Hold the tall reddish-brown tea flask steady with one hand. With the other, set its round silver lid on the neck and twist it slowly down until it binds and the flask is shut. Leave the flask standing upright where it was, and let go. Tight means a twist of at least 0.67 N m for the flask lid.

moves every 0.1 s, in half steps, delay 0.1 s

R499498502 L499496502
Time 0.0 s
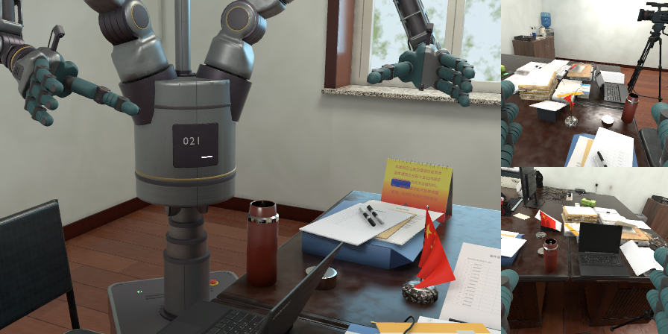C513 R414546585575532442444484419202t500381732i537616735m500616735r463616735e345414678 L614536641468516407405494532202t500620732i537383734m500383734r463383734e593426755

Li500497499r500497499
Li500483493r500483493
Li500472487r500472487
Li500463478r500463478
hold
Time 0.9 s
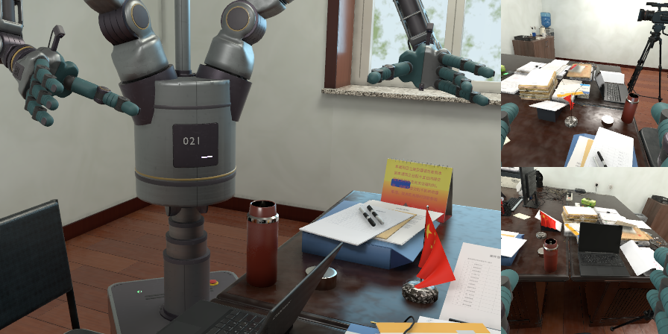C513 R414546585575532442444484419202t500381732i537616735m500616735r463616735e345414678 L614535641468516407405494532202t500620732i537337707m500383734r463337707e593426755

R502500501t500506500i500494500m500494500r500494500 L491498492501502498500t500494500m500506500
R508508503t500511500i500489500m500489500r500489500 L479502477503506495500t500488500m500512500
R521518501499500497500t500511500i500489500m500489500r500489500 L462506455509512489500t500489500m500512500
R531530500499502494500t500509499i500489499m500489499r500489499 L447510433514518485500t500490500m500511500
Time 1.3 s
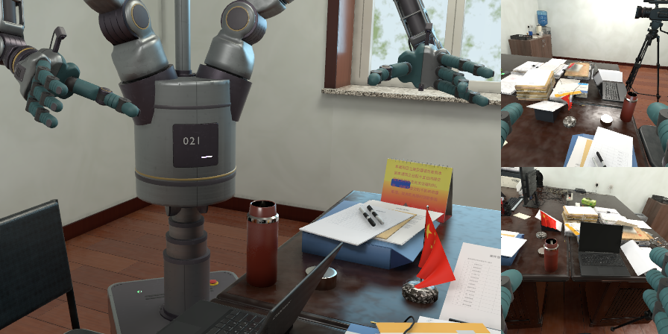C513 R417548585575532442444484419187t500391732i537606735m500606735r463606735e345416676 L610537637464520409407496536186t500609732i537336706m500395735r463336706e592426752

R538540500500502493500t500507499i500489499m500489499r500489499 L437508417518520483500t500493500m500511500
R544546502500502493500t500506500i500489500m500489500r500489500 L433510412519520481500t500494500m500511500
R548548502500502493500t500506500i500488500m500488500r500488500 L433510412519520481500t500494500m500511500
R548550502500502493500t500508500i500487500m500487500r500487500 L433510415517520480500t500493499m500511500
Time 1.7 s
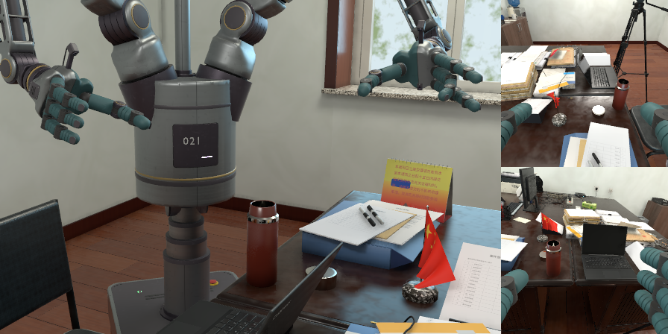C513 R425556585576528441443486419168t500398732i537594734m500594734r463594734e343424668 L598540621454533418413501549167t500602733i537336706m500406735r463336706e589424744

R549550501t500508500i500488500m500488500r500488500 L434510413517520480500t500492499m500511500
R551550502500502496500t500509499i500488500m500488500r500488500 L433510412517520480500t500492499m500511500
R551550502502502494500t500509499i500489500m500489500r500489500 L433512412518520478500t500492500m500510500
R550552503502502494500t500510500i500495500m500495500r500495500 L433514412518520478500t500491500m500505500
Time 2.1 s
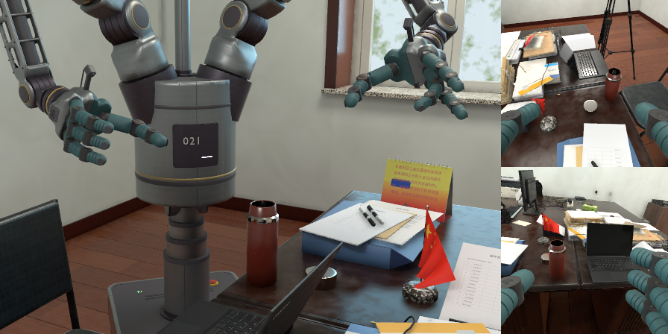C513 R437569584577524440441489420140t500409732i537577734m500577734r463577734e342441654 L582545600446552433424505565142t500592732i537336706m500421735r463336706e581423726

R548550502500502493500t500511500i500496500m500496500r500496500 L431520414517520480500t500491500m500504500
R550550503500502493500t500512500 L433530415518522478500t500490500
R551550502502502494500t500499500i500499500m500499500r500499500 L439544421516522479500t500490500
R551548502500502496500t500506500i500495500m500495500r500495500 L443554426515520481500t500495501i500503503m500512500r500503503
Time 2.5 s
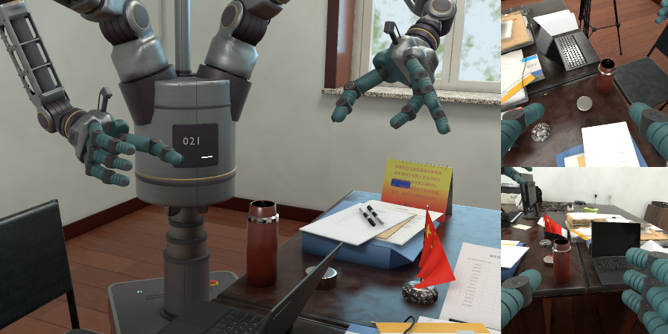C513 R447579584577519439440492421126t500419732i537574734m500574734r463574734e343454646 L570551584444565449436505576130t500583732i537336706m500424735r463336706e575427711

R553548503500500496500t500502500i500499500m500499500r500499500 L448570436511514483500t500501500i500499500m500501500r500499500
R553548503502500494500t500504500i500499500m500499500r500499500 L453580444509510486500t500498500e463558413
R551550502502502494500t500512500i500496500m500496500r500496500 L462590455505508489500i500499499r500499499e469566421
R550550503500502496500t500504500i500501500m500501500r500501500 L470596462504508490500
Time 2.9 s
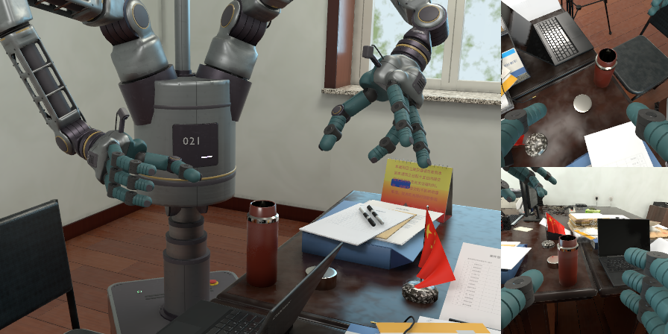C513 R458590584578516439439495421123t500421732i537572734m500572734r463572734e347470637 L559567571446575463446503584125t500580732i537336706m500427735r463335706e567438691

R552550504500502496500e522584473 L474602470504506490500
R551548502502502494500 L478602474505506492500m500499500
R548548502502502494500 L480604475505506492500
R547546501500502496500 L480606475504506490500
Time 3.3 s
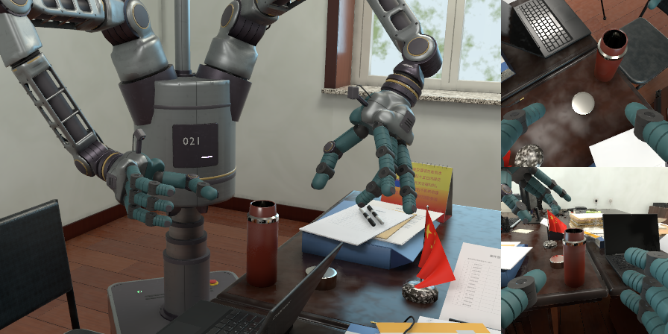C513 R469601584577512438438498422119t500425732i537572734m500572734r463572734e351488632 L554589564448580471452501588124t500578732i537336707m500426735r463336707e562454677

R544540502500502496500 L479600477504506490500
R536532504500500496500 L481590478503504492500
R524522503 L486570484502504494500
R517514504500500500500 L492550490500502496500
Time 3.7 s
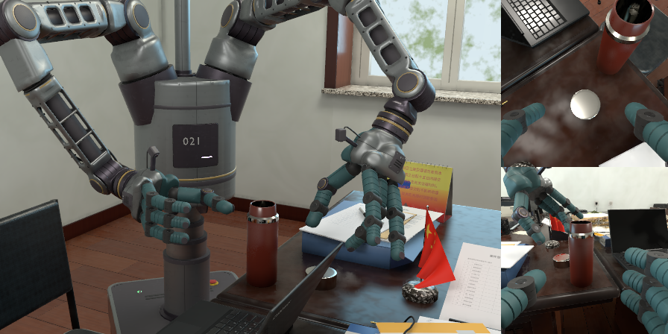C513 R477609583577509437437500422119t500425732i537572734m500572734r463572734e357503628 L549609559450584478458499591124t500578732i537336707m500426735r463336707e557473667

R511506502 L496524495
L499508502
hold
hold
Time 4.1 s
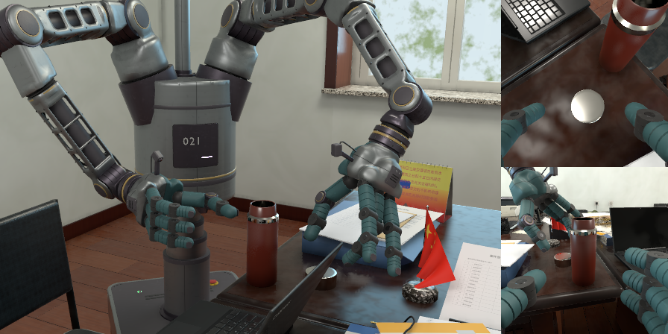C513 R479611584577509437437500422119t500425732i537572734m500572734r463572734e358506628 L548615558451585478458499591124t500578732i537336707m500426735r463336707e555480664

hold
hold
hold
R501492503 L500492504
hold
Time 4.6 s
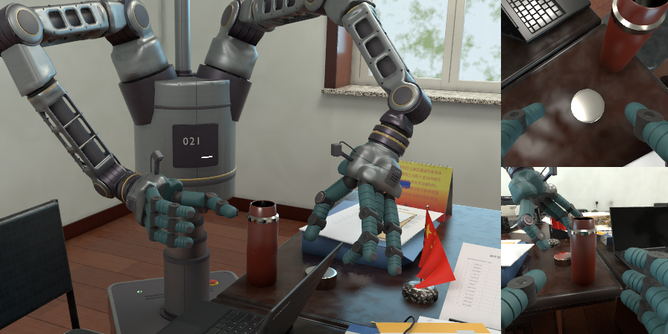C513 R479611583577509437437500422119t500425732i537572734m500572734r463572734e358506628 L548615558451585478458500591124t500578732i537336707m500426735r463336707e555479665

L501494503
hold
L501498503
L501498503t500498500m500503500
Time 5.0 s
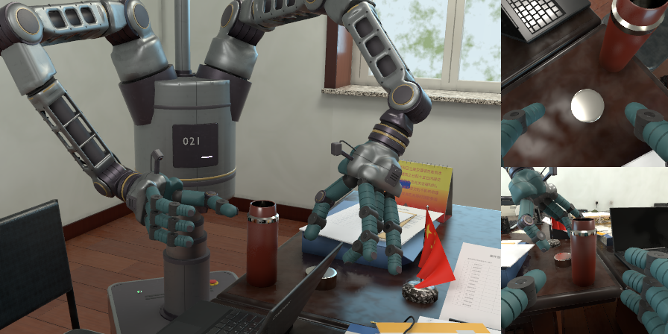C513 R479611584577509437437500422119t500425732i537572734m500572734r463572734e358505628 L549615558452585478458500591124t500578732i537336707m500426735r463336707e555479665

L498504503t500492500m500508500
L495518504t500489500m500512500
L491538504t500490500m500512500
L488552504t500490500m500512500
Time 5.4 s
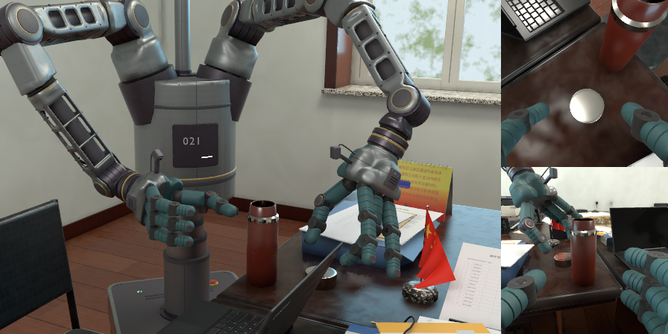C513 R479611584577509437437500422119t500425732i537572734m500572734r463572734e358505628 L548617558452585478458500591108t500571732i537336707m500434735r463336707e555480664

L486556503t500489500m500512500
L490548501498500499500t500489500m500512500
R501496503 L494532498t500488500m500512500
L497518501t500488500m500512500
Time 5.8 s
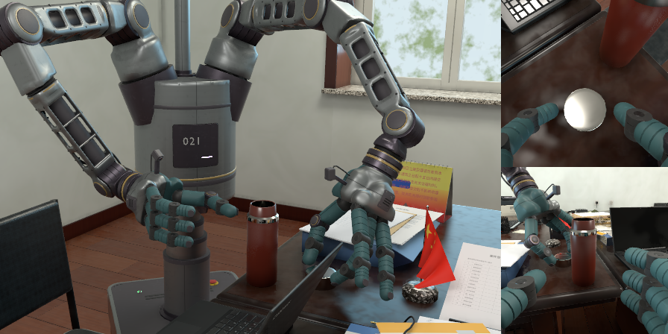C513 R479611584577509437437500422119t500425732i537572734m500572734r463572734e358505628 L546629558451585478459500591082t500559732i537336707m500448735r463336707e555489663

L499506502t500488500m500511500
Lt500488500m500506500
Lt500499499m500502499
Lt500498499i500503503m500506498r500503503
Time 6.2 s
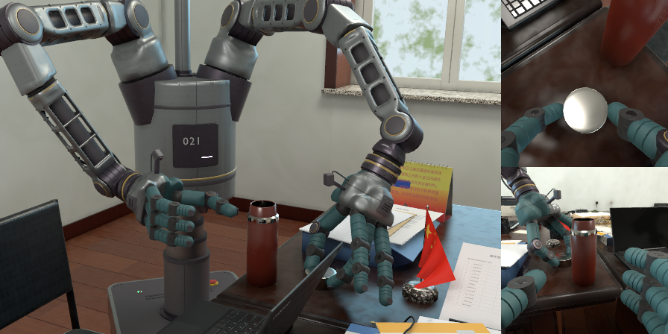C513 R479611584577509437437500422119t500425732i537572734m500572734r463572734e358505628 L545631558452585478458500591064t500548733i537336707m500456735r463336707e555492663

Lt500497498i500510508m500512497r500510508
Lt500494498i500510508m500512497r500510508
Lt500492498i500510508r500510508
Li500510507r500510507
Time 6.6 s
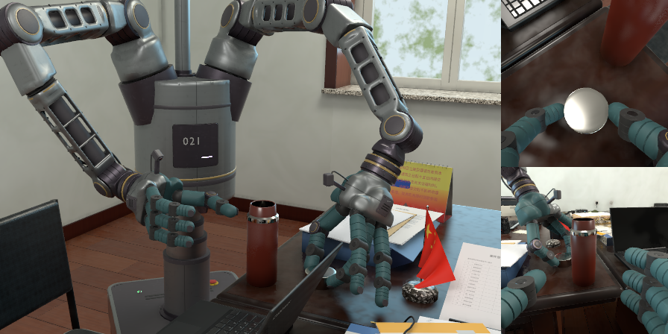C513 R479611584577509437437500422119t500425732i537572734m500572734r463572734e358505628 L545631558452585478458500591063t500550732i537345714m500459734r463345714e555492662

L501492503i500510507m500511498r500510507
L503478502i500511507r500511507
R502496501 L506460502i500511507r500511507
R502496501 L511428502i500511506r500511506
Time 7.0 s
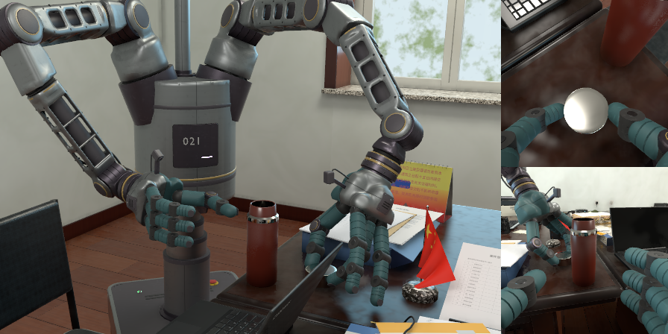C513 R479611584577509437437500422119t500425732i537572734m500572734r463572734e358505628 L546629557452585478458500591062t500549732i537357722m500458734r463357722e555490663

R503496499 L512404503t500493499i500511506r500511506e493448503
R504498500 L515390502501496498500i500511506r500511506
R504498500 L510390504503492499500i500510505r500510505
R506498499 L504394505502480501500
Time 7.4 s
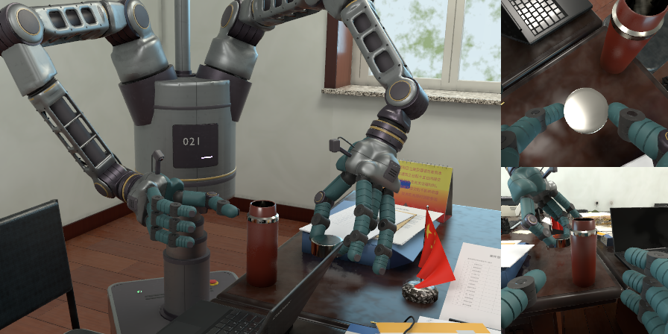C513 R480611583577509437437500422119t500425732i537572734m500572734r463572734e359506627 L549607557454585475455501589062t500549732i537372731m500459734r463372731e554470666

R507496497 L501398506502470501500
R507496497 L498398506502464501500
R507498497 L494398506502462501500
R508498495 L491410506502462501500
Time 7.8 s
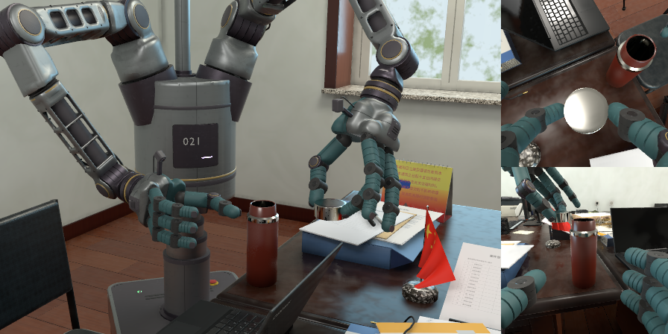C513 R481611582577509437437500422119t500425732i537572734m500572734r463572734e360506627 L549589558460585465436501577062t500549732i537375732m500459734r463375732e553452672

R508498495 L486426503502464501500
R509500494 L486450500502466501500
R509500494 L486470500502466501500e456462505
R511500493 L487482501502464501500e455468500
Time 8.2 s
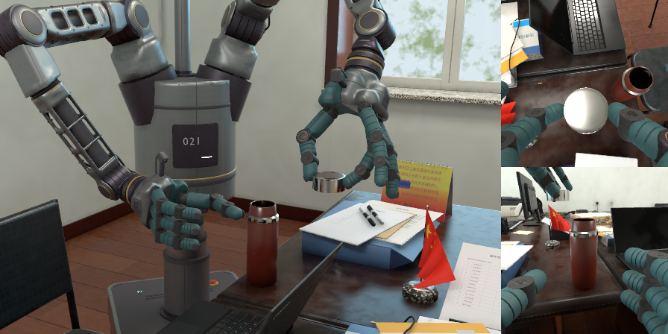C513 R483612581578509437437500422119t500425732i537572734m500572734r463572734e361506627 L547576558471585456417500556062t500549732i537375732m500459735r463375732e546433680

R511498493 L487484501500462500500e453472499
R513498494 L487486501500462500500
R513500494 L485490502500464500500
R514498492 L484492499500464500500
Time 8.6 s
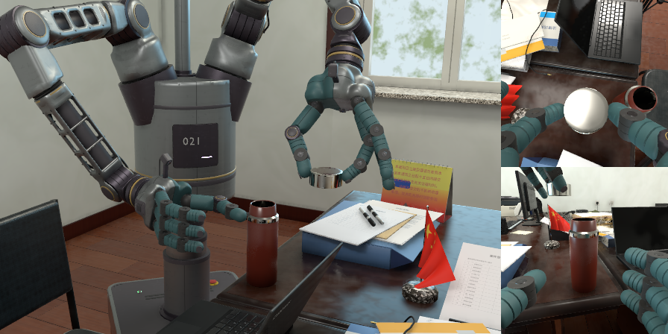C513 R485612579577509437437500422119t500425732i537572734m500572734r463572734e363507626 L544574557484585449404500530062t500549732i537375732m500459735r463375732e536425682

R515498491 L484494499501464498500
R516498489 L484496499501462498500
R516500489 L479500499501462498500
R516500489 L481500497501462498500
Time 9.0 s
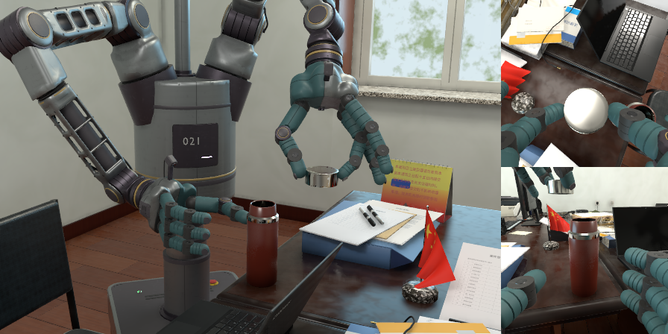C513 R489613576577509437437500422119t500425732i537572734m500572734r463572734e365508625 L542573557498585447400499502062t500549732i537375732m500459735r463375732e523421681

R516500489 L481500497501462498500
R516498489 L482500498501462498500
R515498491 L483500496500462496500
R514500492 L483498496500462496500
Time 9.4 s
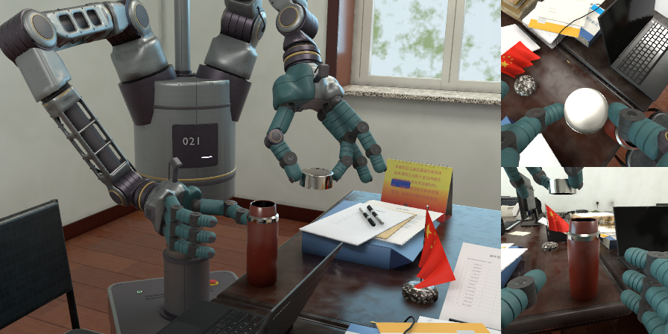C513 R492613573578508437437500422119t500425732i537572734m500572734r463572734e369509624 L538574556514585450405498470062t500549732i537375732m500459735r463375732e492424675

R513500494 L482498495500464496500
R509498496 L485498498500468496500
R506496499 L488498497500474496500
L494498498500486496500
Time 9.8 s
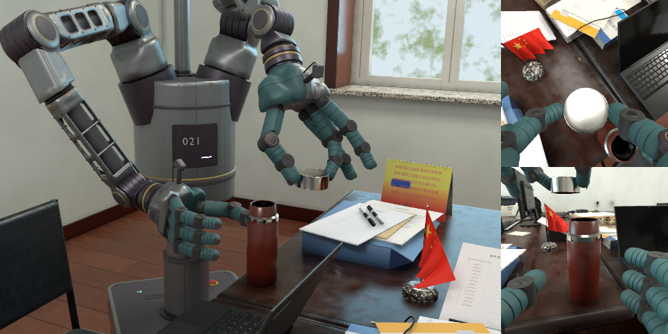C513 R494614572577509437437500422119t500425732i537572734m500572734r463572734e370510624 L535574555525585454413499450062t500549732i537375732m500459735r463375732e469433673

hold
hold
hold
R510500495t500502500i500497500m500497500r500497500 L498500503498492499500
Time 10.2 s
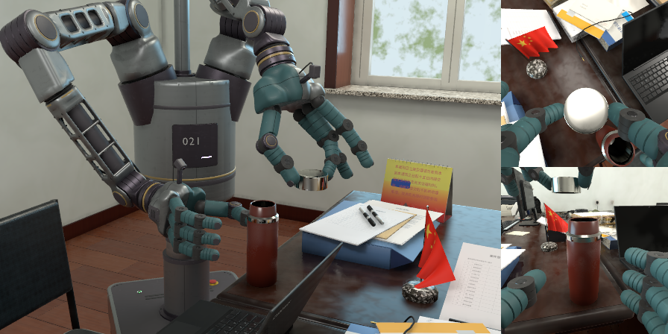C513 R494614572577509437437500422119t500425732i537572734m500572734r463572734e370509624 L535574554528585456415500447062t500549732i537375732m500459735r463375732e460438672

R520502487t500508500i500491500m500491500r500491500 L493502500498482499500
R535506475t500512500i500488500m500488500r500488500 L486506496500472500500
R546508465t500512500i500488500m500488500r500488500 L484506495501466498500
R551508464t500511500i500488500m500488500r500488500 L486508496499462497500
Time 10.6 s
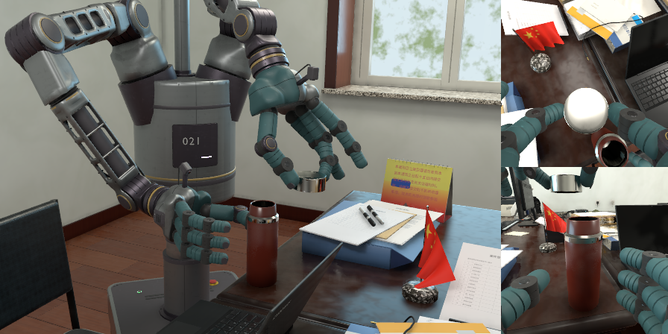C513 R501616566578508438437500422099t500435732i537562734m500562734r463562734e376512622 L533575554535585462427500432062t500549732i537375732m500459735r463375732e446452671

R546506468t500512500i500488500m500488500r500488500 L486508496499462497500
R534504476t500512500i500488500m500488500r500488500 L486508496499462497500
R520502487502502501500t500512500i500488500m500488500r500488500 L486508496499464497500
R508498495t500512500i500488500m500488500r500488500 L488510497498468499500
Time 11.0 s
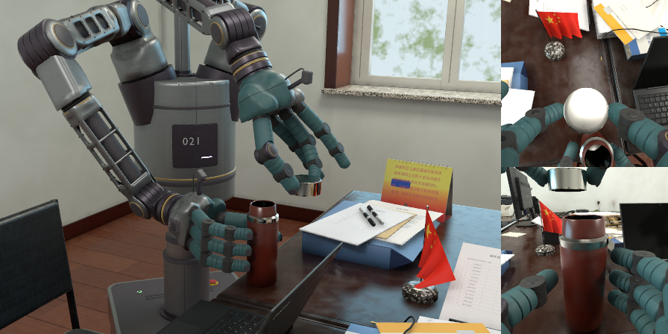C513 R508617561578508438437500422075t500446732i537549735m500549735r463549735e381515622 L530577553544585472446500416062t500549732i537375732m500459735r463375732e438468670

Rt500512500i500495500m500495500r500495500 L490506496498472499500
Rt500507498i500498499m500498499r500498499 L494504498498480499500
Rt500516495i500494498m500493498r500493498 L497502501498488499500
Rt500525492i500487497m500487497r500487497 L501500503498494499500
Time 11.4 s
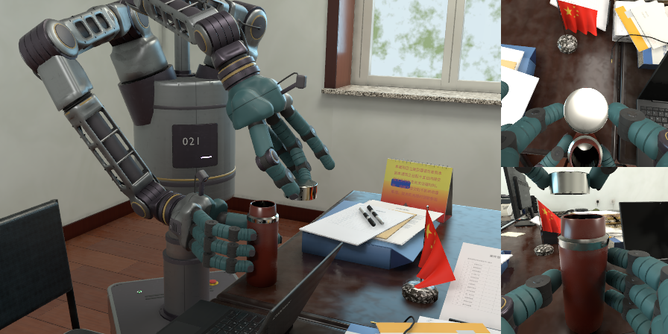C513 R508618560577509437437500422064t500452732i537544734m500544735r463544735e382515621 L528579552549585481463500407062t500549732i537375732m500459735r463375732e436480667

Rt500525492i500487497m500486497r500486497
Rt500526492i500485496m500484496r500484496 L501496503
hold
Ri500485497 L500496504
L493496507
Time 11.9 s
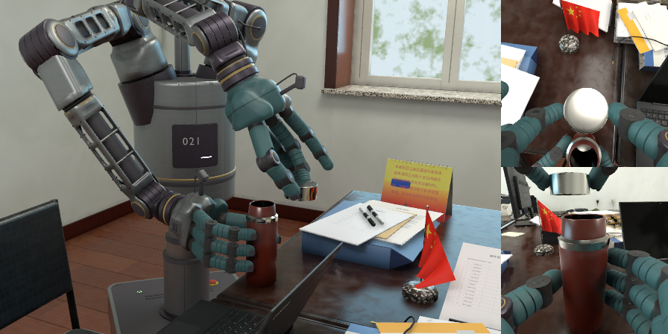C513 R508617560577509437437500422061t500454731i537543734m500543734r463543734e382515621 L528579552550585481465500406062t500549732i537375732m500459735r463375732e436482667

L481496512
L462498519e480510509
L446500525e467512519
Re496510502 L437500529e462514523
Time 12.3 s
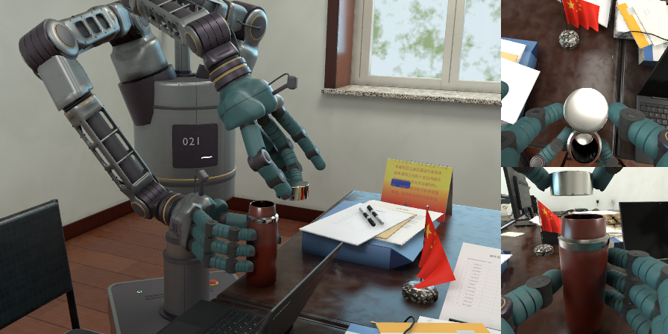C513 R508618560577509437437500422061t500454731i537543734m500543734r463543734e382515621 L522580555550585481465499406062t500549732i537375732m500459735r463375732e433481669

L436500530e462516523
L446508525502500501500e472518518
L463516517
R503496502 L484520511
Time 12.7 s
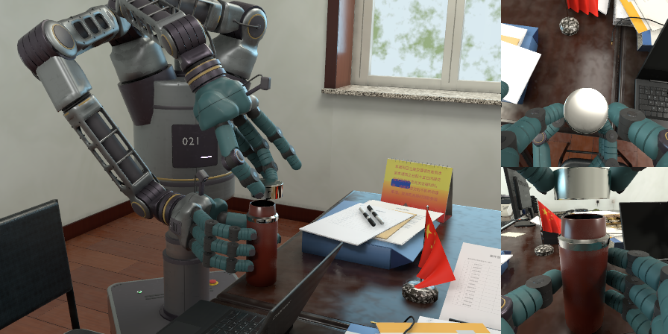C513 R508617560577509437437500422061t500454731i537543734m500543734r463543734e381515622 L509582560550585481465499406062t500549732i537375732m500459735r463375732e422483677

L497514505
L501504503
hold
L501496503
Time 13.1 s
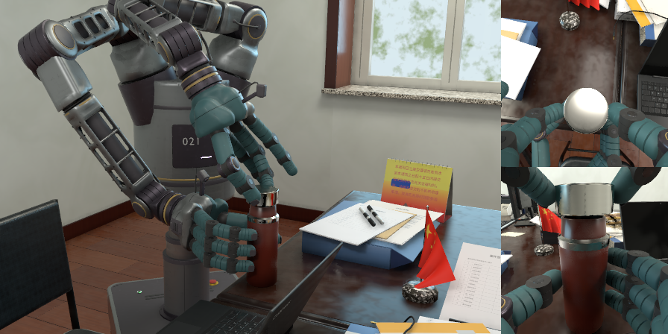C513 R508617560577509437437500423061t500454731i537543734m500543734r463543734e382515622 L508585560550585481465500406062t500549732i537375732m500459735r463375732e422485677

hold
R501496503
L501500503
L501506503
L501508503
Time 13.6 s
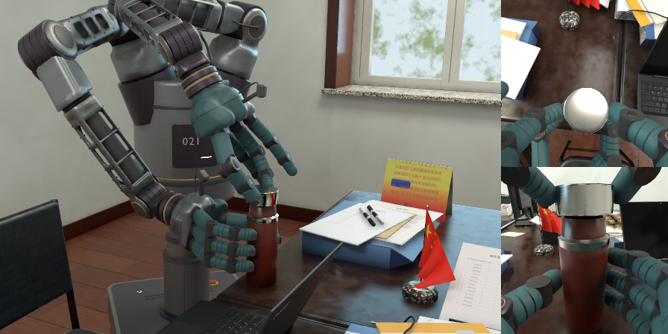C513 R508617560577509437437500422061t500454731i537543734m500543734r463543734e382515622 L508585560549585481465500406062t500549732i537375732m500459735r463375732e422485677

L501508503
L501508503
L502508504
L502508504
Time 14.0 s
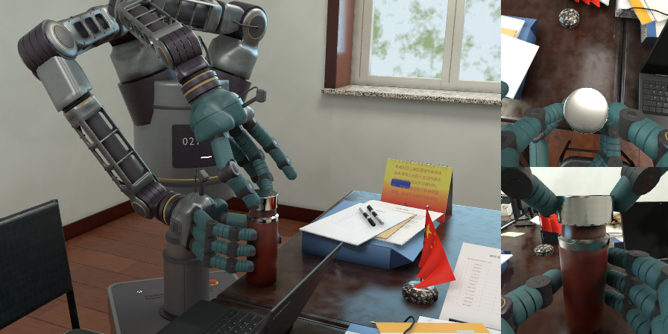C513 R508618560577509437437500422061t500454731i537543734m500543734r463543734e382515622 L508588560549585481465500406062t500549732i537375732m500459735r463375732e422486676

L501508503
L501508503
L501508503
L501508503
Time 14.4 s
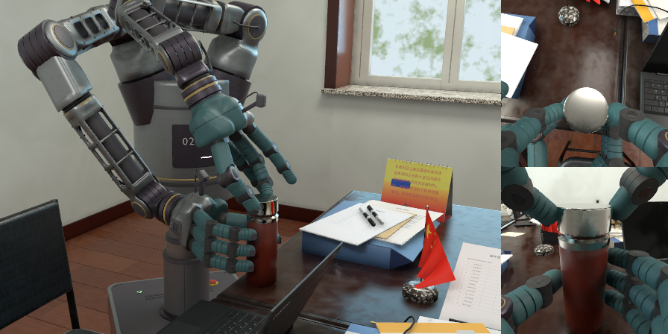C513 R508617560577509437437500423061t500454731i537543734m500543734r463543734e382515622 L508590560549585481465500406062t500549732i537375732m500458735r463375732e423487676

R501496503 L501496503
L501494503
hold
hold
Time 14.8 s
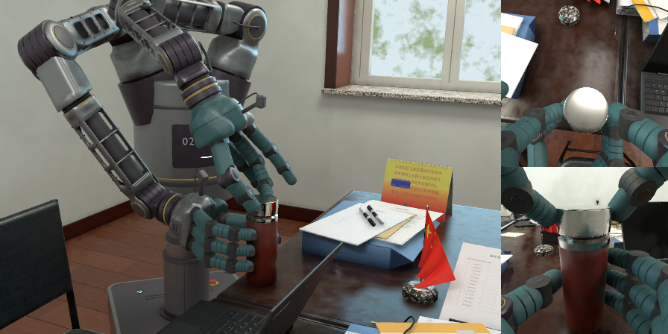C513 R508617560577509437437500423061t500454731i537543734m500543734r463543734e381516622 L508590560550585481465500406062t500549732i537375732m500458735r463375732e423487676

hold
hold
L502496504500510500500t500491498i500497499m500515496r500497499
L501496506500522500500t500482496i500493497m500528491r500493497
L502496508500530500500t500473493i500495498m500541485r500495498
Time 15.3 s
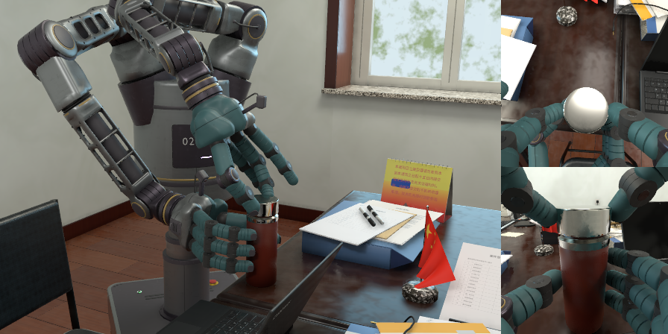C513 R508618560577509437437500423061t500454731i537543734m500543734r463543734e381515622 L508591560549585479460500408062t500549732i537374732m500459734r463374731e422487676

L502496508500536500500t500472493i500500499m500541485r500500499
L505496508500538500500t500472492i500503501r500504501
L505496508499538502500i500504502m500542484r500504502
L506496506499536502500
